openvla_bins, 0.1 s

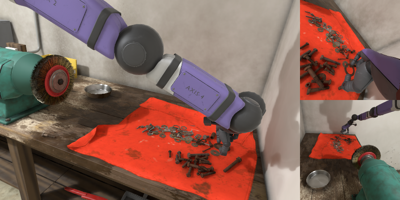R 233 160 677, -1 92 39, 14 -39 91, 13, tips 17 24 104, 17 72 106, 7 32 75, -8 28 68, -17 30 60. Base. Camera 467, 8 -91 -41

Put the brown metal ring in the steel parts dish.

129 121 124 128 128 128 0 128 128 128 128 128 128 128 128 127 128 129 128 128 129 127 128 128 128
